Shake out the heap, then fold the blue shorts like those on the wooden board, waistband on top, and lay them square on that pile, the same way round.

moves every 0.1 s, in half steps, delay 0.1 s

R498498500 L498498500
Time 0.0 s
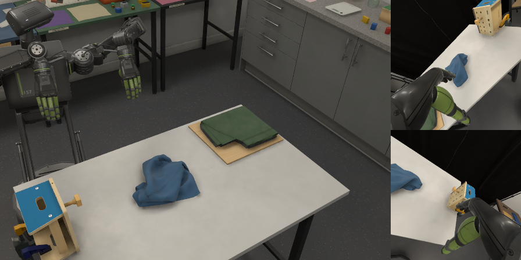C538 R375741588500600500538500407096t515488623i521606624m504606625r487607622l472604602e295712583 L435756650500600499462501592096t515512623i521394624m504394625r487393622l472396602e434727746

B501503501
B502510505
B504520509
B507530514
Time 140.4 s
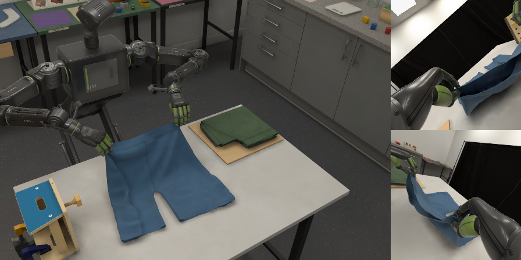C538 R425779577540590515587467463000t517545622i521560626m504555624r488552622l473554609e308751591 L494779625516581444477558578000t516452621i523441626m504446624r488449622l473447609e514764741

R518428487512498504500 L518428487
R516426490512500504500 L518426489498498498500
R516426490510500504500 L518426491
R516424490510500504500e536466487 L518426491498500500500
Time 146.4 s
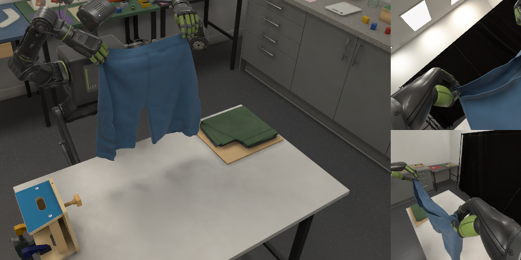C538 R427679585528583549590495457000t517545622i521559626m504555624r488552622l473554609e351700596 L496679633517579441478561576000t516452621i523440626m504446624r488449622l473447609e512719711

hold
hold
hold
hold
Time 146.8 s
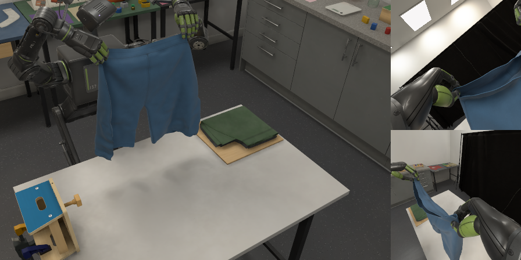C538 R427679585528583549590495457000t517545622i521559626m504555624r488552622l473554609e351700596 L496679633517579441478561576000t516452621i523440626m504446624r488449622l473447609e512719711

hold
hold
hold
hold
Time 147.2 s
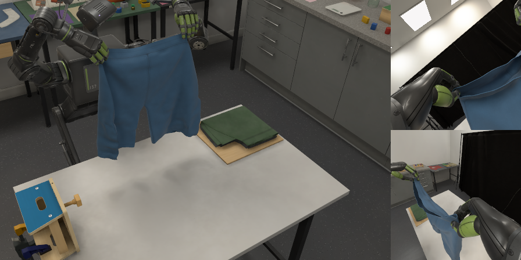C538 R427679585528583549590495457000t517545622i521559626m504555624r488552622l473554609e351700596 L496679633517579441478561576000t516452621i523440626m504446624r488449622l473447609e512719711

hold
hold
hold
hold
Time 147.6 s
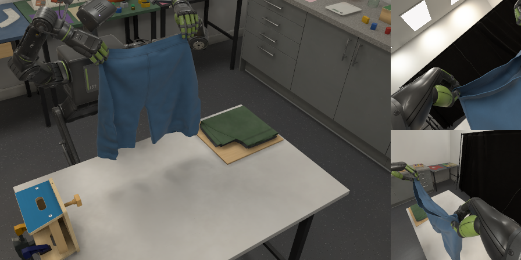C538 R427679585528583549590495457000t517545622i521559626m504555624r488552622l473554609e351700596 L496679633517579441478561576000t516452621i523440626m504446624r488449622l473447609e512719711

hold
hold
hold
hold
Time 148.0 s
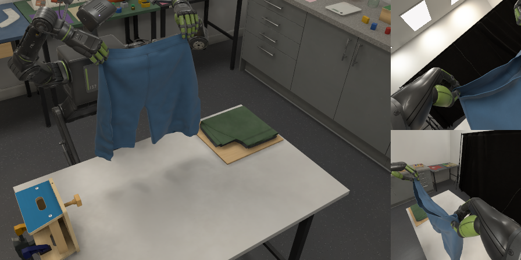C538 R427679585528583549590495457000t517545622i521559626m504555624r488552622l473554609e351700596 L496679633517579441478561576000t516452621i523440626m504446624r488449622l473447609e512719711

hold
hold
hold
hold
hold
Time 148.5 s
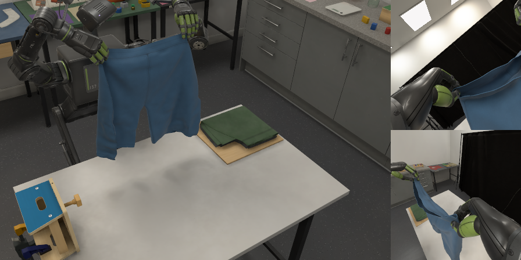C538 R427679585528583549590495457000t517545622i521559626m504555624r488552622l473554609e351700596 L496679633517579441478561576000t516452621i523440626m504446624r488449622l473447609e512719711

hold
hold
hold
R540496439467508479500 L544498437490500496500
R584498375433516456500 L590502367482500495500e502534450
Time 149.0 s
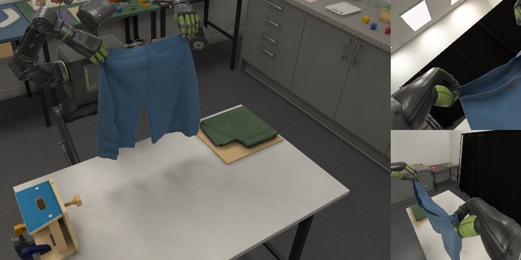C538 R428679584530584546589492456000t517545622i521559626m504555624r488552622l473554609e351700596 L497679632518578440478562575000t516452621i523440626m504446624r488449622l473447609e512719711

R611516336422524452500 L619522326480500495500e496538428
R617536324423534454500 L624536316478500493500e487538414
R605562339431538456500 L613562332482500493500e481546415
R586586367439536458500 L592586363486500492500e482550427
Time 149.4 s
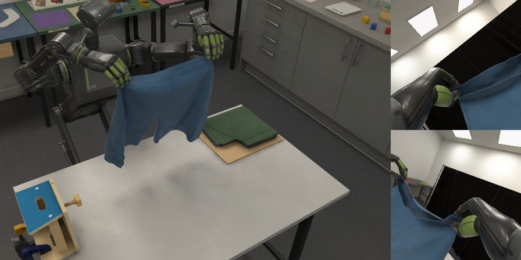C538 R454685546561578488569440460000t517546622i521560626m504555624r488552622l473554609e356708591 L523684594519569430481573566000t516452621i523440626m504446624r488449622l473447609e511726696

R546610433459526471500 L550610426492498496500e503570474
R506626500482512489500 L506628490498498498500e527590527
R485634530492508498500 L485634526502500500500e534592555
R473644547498506504500t502522489 L469642545506500502500
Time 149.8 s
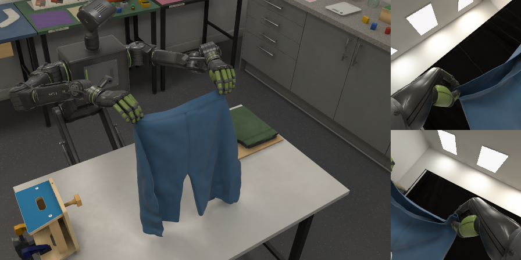C538 R462711533568562461553421468000t517546621i521560626m504555624r488552622l473554609e350725584 L532711581521566428482575563000t517452621i523440626m504446624r488449622l473447609e512740691

R458656567504502510500 L454660565508500504500
R444664580508500514500e426588500 L443670582510502504500
R439664588508500514500 L437666590512502504500
R437670592509496516500i499480492m500494497e427572520 L433670594512502506500e496556616
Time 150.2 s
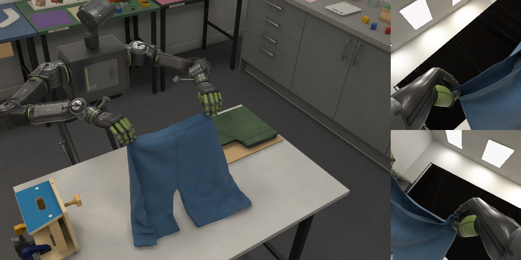C538 R452746548563567461557426465000t517547622i521560626m504555624r488552622l473554609e335745581 L522746596521570432480571568000t516452621i523440626m504446624r488449622l473447609e517760711

R437676594509490518500e427564526 L431676596512502506500e486546615
R437676592511488518500r500499500e433562532 L433674598514502506500e475544607
R437660590509486516500t502522488e437554536 L435658596512500504500e469538595
R439644588507484516500 L435642592508500504500e469524585
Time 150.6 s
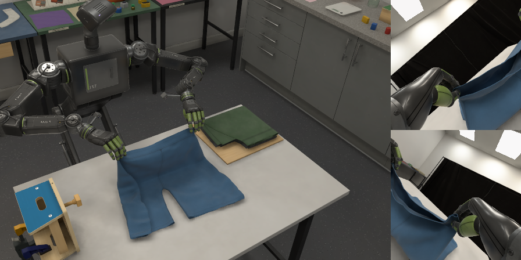C538 R438784569557576470568435465000t517547622i521560626m504555624r488552622l473554609e318761587 L508783617518576438479565573000t516452621i523440626m504446624r488449622l473447609e513772736

R441626586506482514500 L437624588508500504500
R444600580506484512500 L443600584510502502500
R450574570504486510500 L452574574508500502500
R460554557502488508500 L462554559506500502500
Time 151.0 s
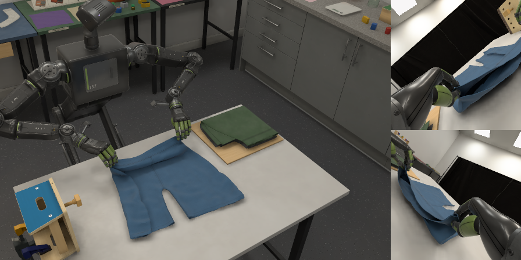C538 R425809588553582480577443471000t517547622i521560626m504555624r488551622l473554609e307769595 L495809635517580442478560577000t516452621i523440626m504446624r488449622l473447609e507776753

R469540545502492506500 L469540547
R477530535 L475530537
R483520525 L483520525
R490510512 L492510512
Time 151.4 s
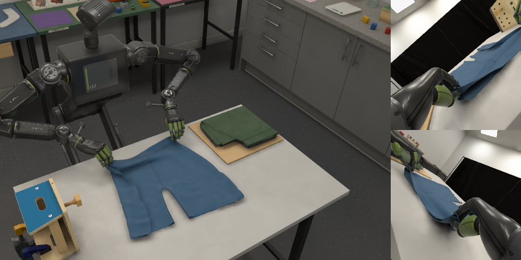C538 R419817598552584483580446474000t517547622i521560626m504555624r488551622l473554609e301771600 L488817645516581444478559578000t516452621i523440626m504446624r488449622l473447609e503774760

hold
hold
hold
hold
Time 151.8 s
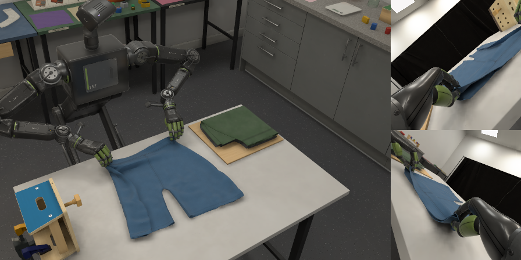C538 R418818599552584483580446474000t517547622i521560626m504555624r488551622l473554609e300772601 L488818646516581444477559578000t516452621i523440626m504446624r488449622l473447609e503774761

R502498498
R502500496
hold
hold
R500500500500498500500
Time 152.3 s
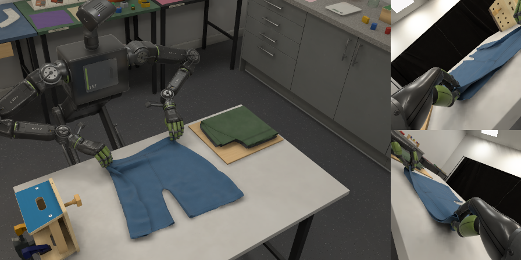C538 R418818598552584483580446474000t517547622i521560626m504555624r488551622l473554609e300772601 L488818646516581444478559578000t516452621i523440626m504446624r488449622l473447609e503774761

R498506502500494500500 L500502502
R492512504500490500500 L500508502
R490514506500488500500 L500510502
R490514506500488500500 L500510502
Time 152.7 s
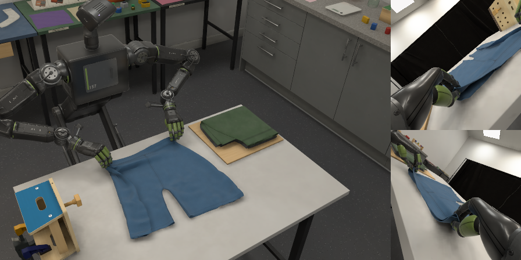C538 R417820599553584486581446479000t517547622i521560626m504555624r488551622l473554609e300772601 L488819646517581444478559578000t516452621i523440626m504446624r488449622l473447609e502775761

R492510504500488500500 L500506504
R494506502500490500500 L500504502t502480490
R496502500500492500500t501515493i499484494m501496498r500502500l500501500 L500502502t501487494i497516494m501503498r500498500l500498500
R496500500t499499499i500493497m501502500r500507500l499506500 Lt499503500i498506497m500497500r500493500l500494500
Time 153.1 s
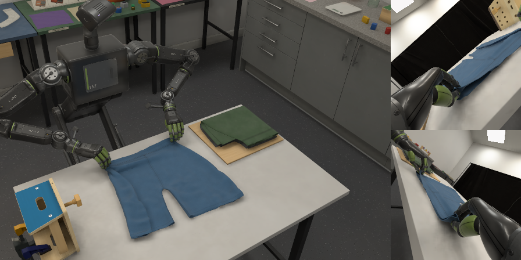C538 R416822600554584491583446485000t517547622i521560626m504555624r488551622l473554609e298771602 L488821647517581444477559578000t516452621i523440626m504446624r488449622l473447609e502775762

R496498500t498488502i500499499m500505501l500506500 L500498502t499514503i498501499m500494501r500493500l500492500
Rt497485502i500502499m500507501r500507499l499509500 L500496502500502500500t499517503i499498499m500493501r500492500
R498496500t498484502i500505500m500507501r500507500l500507500 Lt500518503i499495500m500492501r500493500l500493500
R498496500500498500500t499490501i500506500m500506500r500507500l500507500 Lt500510501i500494500m500493500r500493500l500493500
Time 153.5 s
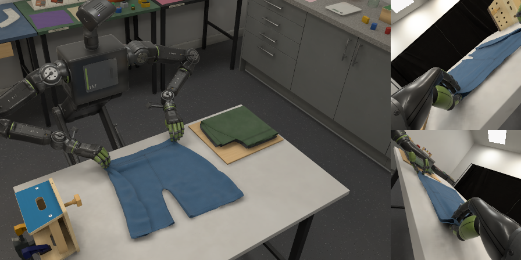C538 R415822600554584491583446486012t515534624i521560625m504561625r488559621l472562609e297770603 L488820647516581444478559578011t515465624i521440625m504440625r488440621l473439609e502774762

Ri500505500m500504500r500506500l500505500 L500496500t500506500i500495500m500495500r500494500l500494500
R498498500t500496500i500506500m500505500r500506500l500506500 L500496502500502500500t500508501i500495500m500495500r500494500l500494500
R498496500r500505500 Lt500509501
R498496500500498500500t500495500i500505500m500505500r500506500l500505500 L502496502t500511500i500495500m500495500r500494500l500494500
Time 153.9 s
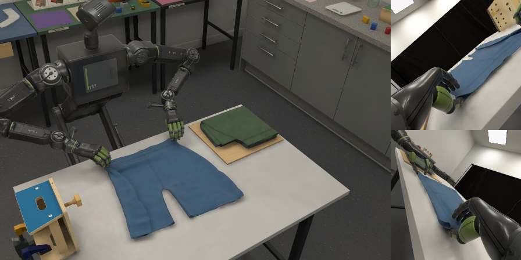C538 R415822600554584492583446487027t515526624i521567625m504567625r488568622l472570609e297770603 L488820647516581443479559578025t515472624i521433625m504432625r488432621l473430609e502773762

R498496498m500504500l500504500 Lt500511500r500496500
R498496498t501494500i500505500m500506500r500505500l500506500 L500496502500502500500t500513500i500494500m500495500r500495500l500495500
R498496500r500504500 Lt499512501r500496500l500496500
R498496502500498500500t500495500i500506500m500505500r500505500l500505500 L500498502t499514500i500494500m500495500r500495500l500494500
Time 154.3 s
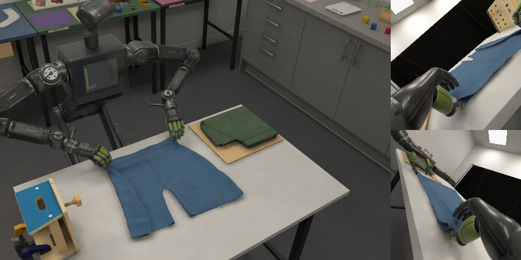C538 R414821600554584492583446488036t515522624i521572625m504572625r488573622l472575609e297769603 L488819648515581443479559578035t516478623i521428625m504428625r488427621l473425609e503772762

R496496500t500496500r500504500 L500498504t499513500m500496500r500496500l500496500
R494496500t500496500i500504500m500504500r500504500l500504500 L500498504500502502500t499514500i500496500m500496500r500496500l500496500
R484494505500500502500 L498498508502506502500t499513501i500498500
R474494507500500504500t500497500i500502500m500503500r500503500l500503500 L498498514504508500500t500512500i500498500m500497500r500497500l500498500
